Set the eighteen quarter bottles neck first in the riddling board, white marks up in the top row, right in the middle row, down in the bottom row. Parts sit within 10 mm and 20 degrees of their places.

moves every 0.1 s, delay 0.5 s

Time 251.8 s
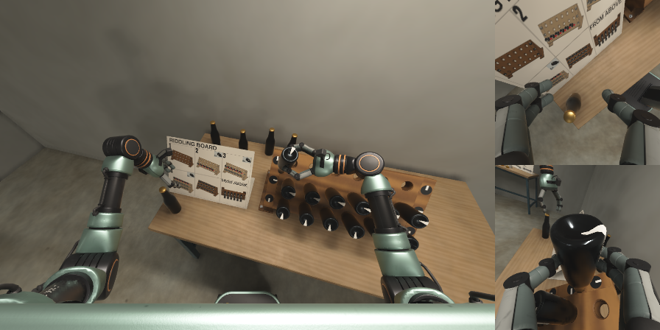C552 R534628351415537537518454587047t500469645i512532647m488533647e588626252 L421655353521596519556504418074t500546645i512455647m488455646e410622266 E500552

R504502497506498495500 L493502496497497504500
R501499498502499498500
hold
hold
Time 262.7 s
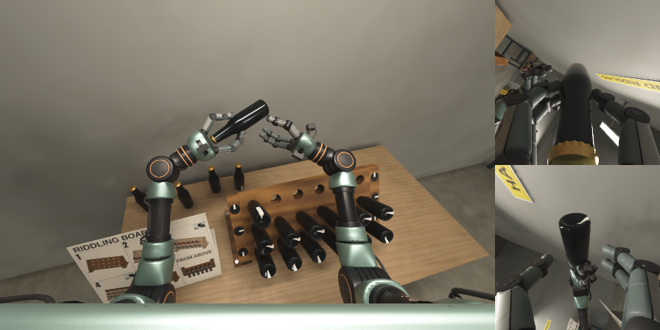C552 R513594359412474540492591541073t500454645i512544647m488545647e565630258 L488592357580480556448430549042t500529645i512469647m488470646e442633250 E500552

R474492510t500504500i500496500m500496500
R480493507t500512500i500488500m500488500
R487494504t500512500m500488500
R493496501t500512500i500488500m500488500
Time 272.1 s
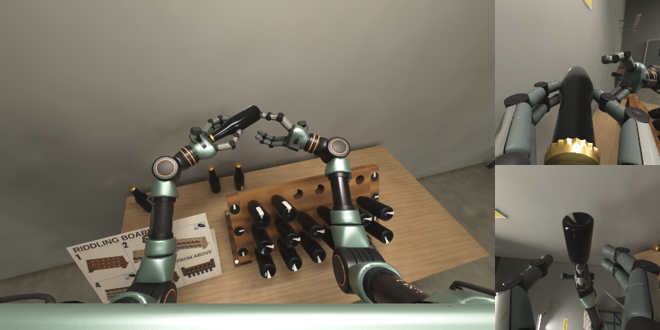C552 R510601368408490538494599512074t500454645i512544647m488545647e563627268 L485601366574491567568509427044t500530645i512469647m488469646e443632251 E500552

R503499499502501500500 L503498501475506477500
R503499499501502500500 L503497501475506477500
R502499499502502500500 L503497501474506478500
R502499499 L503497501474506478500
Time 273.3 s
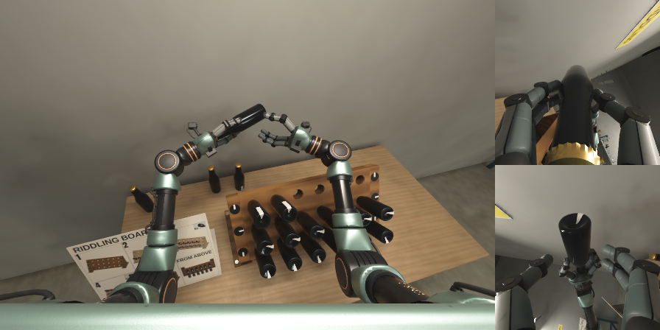C552 R513602369410487543494598519074t500454645i512544647m488545647e565627266 L489601368579489560511406468044t500530645i512468647m488469646e443631257 E500552

R502499500502501500500 L502498500473506480500
R502498500502501500500 L502498500475506482500
R503498500502501500500 L502497500478505484500
R502498499502501500500 L501497500483504487500
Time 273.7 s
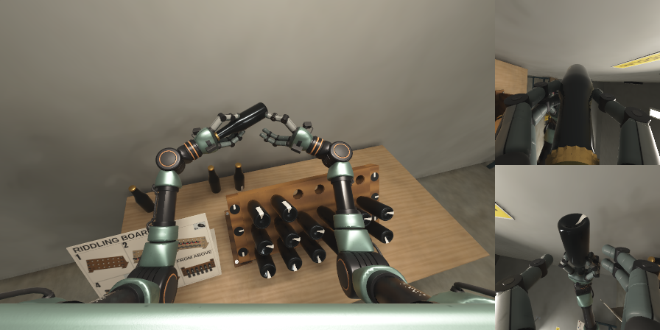C552 R514602370412485544495597522074t500454645i512544647m488545647e566628266 L490600369582487556476404514044t500530645i512468647m488469646e442630259 E500552

R499498500502501500500 L501497499488503491500
R490496504 L500498499494502495500
R480494508
R475494511
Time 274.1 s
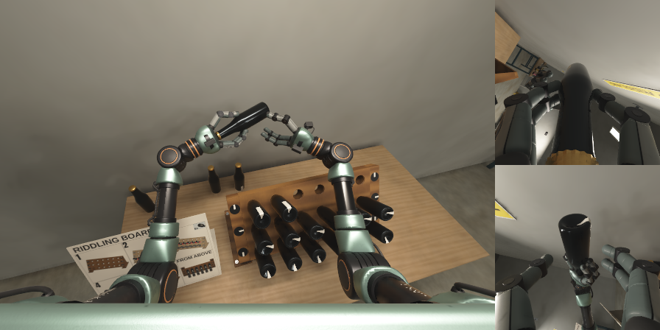C552 R515602370412484545495597524074t500454645i512544647m488545647e566627265 L491600370583487555458421545044t500530645i512468647m488469646e442630261 E500552

R474495512t500504500i500496500m500496500
R480495509t500512500i500488500m500488500
R488496504t500512500m500488500
R494497501t500512500i500488500m500488500
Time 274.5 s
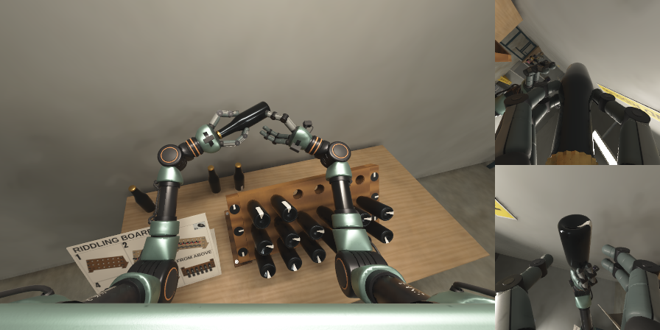C552 R512601373413483546495596526074t500454645i512544647m488545647e562627268 L491600370583486554453431555044t500530645i512468646m488469646e442629262 E500552

R497498500t500512500i500488500m500488500
R498498500t500501500i500499500m500499500
R498498499t500512497i500491498m500491498
Rt500525492i500482495m500482495
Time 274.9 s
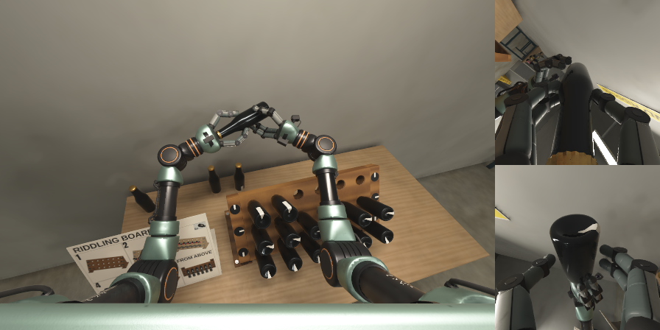C552 R503600377413484546495596526056t500463645i512536647m488536647e555625272 L491600370583486554453431555044t500530645i512468646m488469646e443629261 E500552

Rt500534487i500474492m500474492 Lt500475492i500522494m500521494
L500499497t500491498i500508499m500507499
R501498499t500534487i500473492m500473492 L498499495t500501500i500499500m500499500
R505498502 L490500490t500502500i500498500m500498500
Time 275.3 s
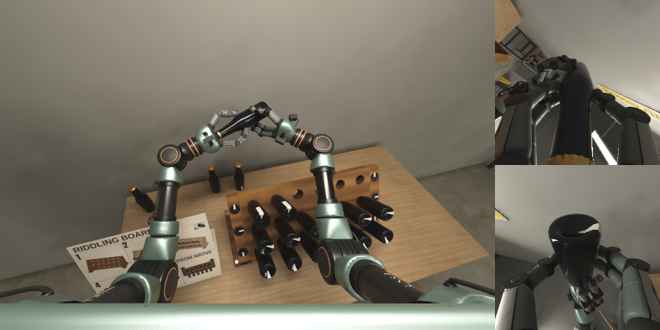C552 R502599378413484546495596526050t500466646i512532647m488533647e554625272 L491600370583486554453431555044t500530645i512468646m488469646e442629262 E500552

R511496507i500473491 L480501484500500500500t500503500i500497500m500497500
R519494509502500499500 L468506478500500502500t500506500i500495500m500495500
R525495508505500498500 L461510476500501505500t500514500i500488500m500488500
R529499495514499493500 L457520482501502514500i500490500
R529502479524498488500 L459527492502504523500
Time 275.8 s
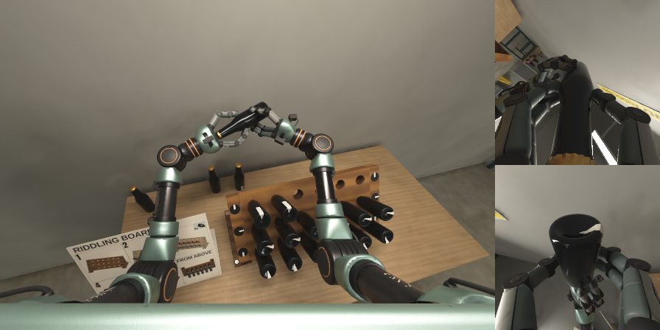C552 R503600378413484546496597526047t500468645i512532647m488532646e555625273 L489600369583485554453431555046t500531645i512467647m488468647e440630260 E500552

R528505469529498485500 L461530498501505528500
R525506467529497485500 L464529501501504527500
R524507464530497485500 L463529502499504527500
R522506464530496486500 L463527502498504525500
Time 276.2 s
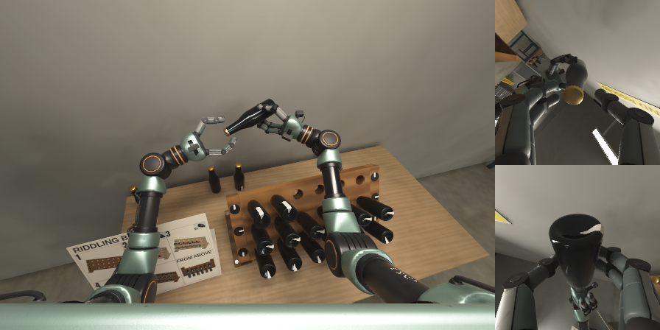C552 R511599381412484545498595531047t500468645i512532647m488532646e563622276 L476604361584491553457428555063t500540645i512459647m488461647e422630253 E500552

R521507463530495486500 L460527502496504524500
R521507462530494486500 L458527502495503524500
R520508460530493487500 L455526500494502524500
R519507460530492487500 L455525498492502522500
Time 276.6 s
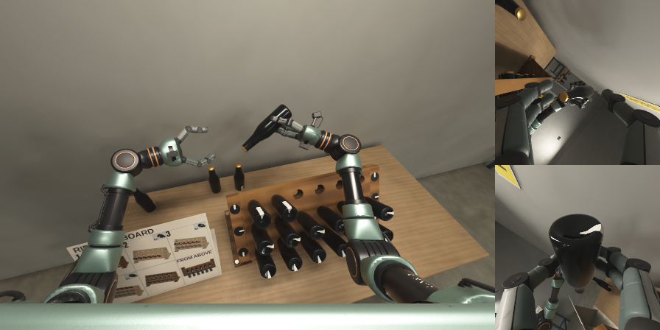C552 R523602369407488535516573567047t500468645i512532647m488532646e576624268 L459618361585523548491417556073t500546645i512455647m488456647e406624256 E500552

R519508459530491487500 L453525497491501521500
R519509459529490487500 L451525497490500521500
R519511460528489488500 L450524495489499520500
R519513459528488487500 L448523494488498520500
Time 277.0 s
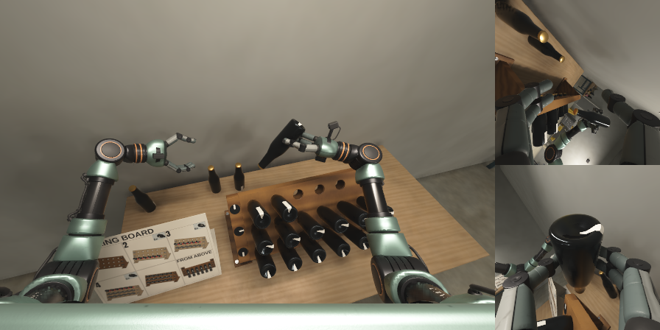C552 R533606351403496523521527594047t500468645i512532647m488532646e588624259 L439632362571558540527425561073t500546645i512455647m488456647e399618261 E500552

R518517460528487486500 L446522491488497520500
R517520462528486486500 L447521490487496520500
R517525465527486486500 L447521489487495519500
R516528469526486486500 L450520488488494518500
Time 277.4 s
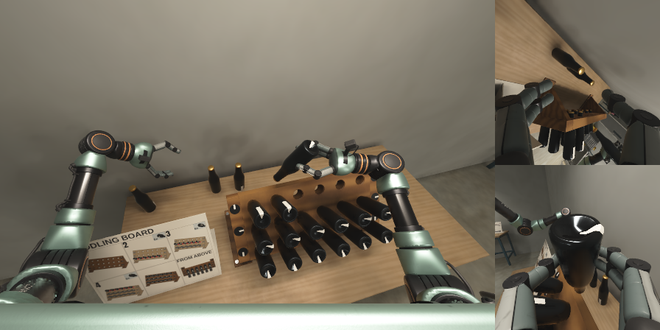C552 R540610336401506511511488599047t500468645i512532647m488532646e602619250 L421642361553579531545443569073t500546645i512455647m488456647e395614266 E500552

R513528476524488487500 L456517488490495517500
R511526483521490488500 L464514490492497514500
R509522488517492490500 L473511492494498511500
R506515493512494493500 L482507494496499508500
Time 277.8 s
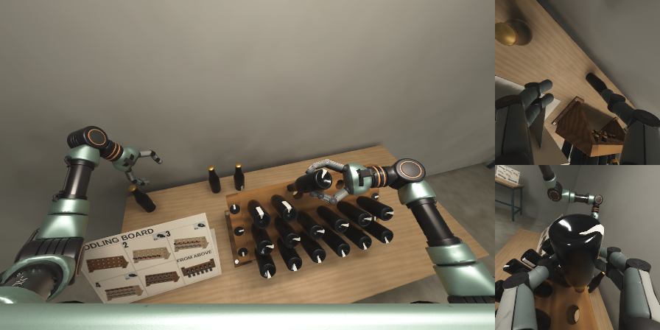C552 R547619320403524499486449585047t500468645i512531647m488532646e614611240 L397653358527595516554471579073t500546645i512455647m488456647e395611271 E500552

R503507496507497496500 L491504496498499504500
hold
hold
hold
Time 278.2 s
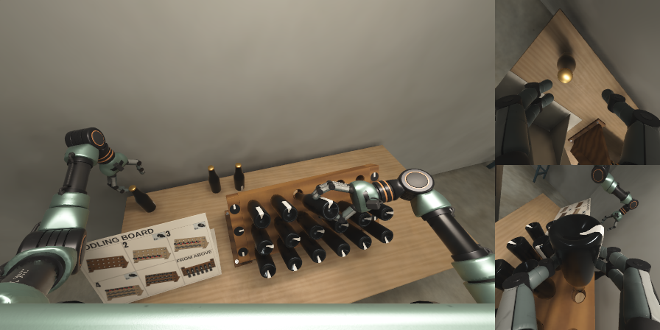C552 R553632311410543495463429560047t500468645i512531647m488532646e618606235 L379660353505600503552495585073t500546645i512455647m488456647e395609274 E500552

L500499499
hold
hold
R500498499
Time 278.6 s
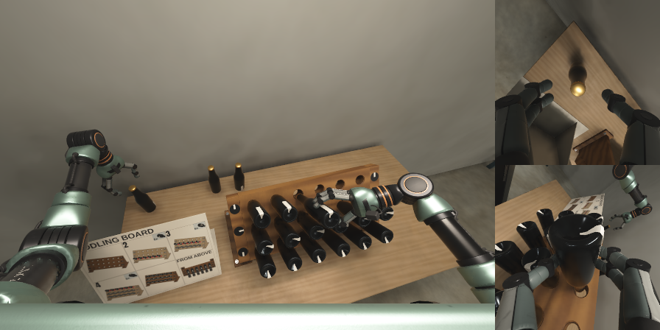C552 R554636310412548495457427553047t500468645i512531647m488532646e619605234 L375662352500600500551500586073t500546645i512455647m488456647e395609275 E500552

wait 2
R500501503501500500500 L504504497
R500505509502500500500 L507510496
R498509513 L506513497
R496513516 L502515499
R495516520 L500525499
R494518522 L500535499499500500500
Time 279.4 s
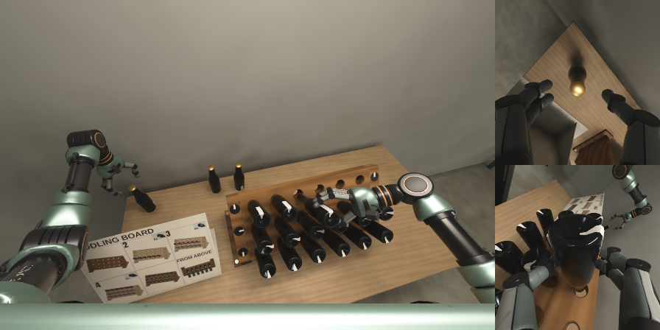C552 R554636310412548495457427553047t500468645i512531647m488532646e618606234 L375662352500600500551500586073t500546645i512455647m488456647e396609274 E500552

R494516519 L499539498
R495513516 L500538499t500495500i500504500m500504500
R497508510 L500529498t500487500i500512500m500512500
R498504506 L501520498
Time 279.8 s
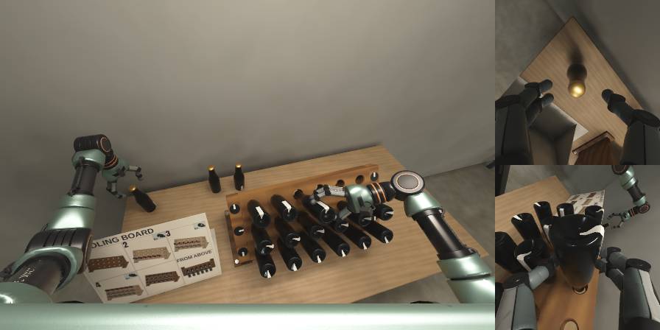C552 R553641317412548496457426552047t500468645i512531647m488532646e608616241 L377668351500600500551500586073t500546645i512455647m488456647e398611274 E500552

L500511498501500501500t500488500i500512500m500512500
L499506499t500489500i500512500m500512500
R500501502 Lt500499500i500508500m500508500
R500502502t500526492i500479495m500479495 Lt500492498i500505498m500504498
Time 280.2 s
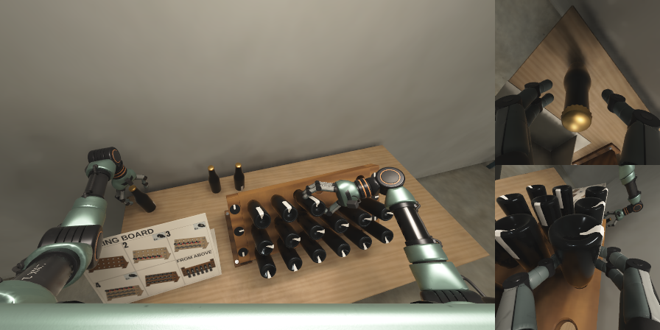C552 R551648325412548495457426552047t500468645i512531646m488532646e599621247 L377686351500600499551501586065t500541645i512459647m488459647e403611277 E500552

R501501502t500509498i500493499m500493499 L500502499t500479494i500514496m500513496
R504499502t500499500i500501500m500501500 L500500500t500467487i500523493m500521493
R512495502t500498500i500502500m500502500 L500490500t500468487i500523493m500522493
R521490502t500498500i500503500m500503500 L503477500500502499500t500467486i500527491m500525492
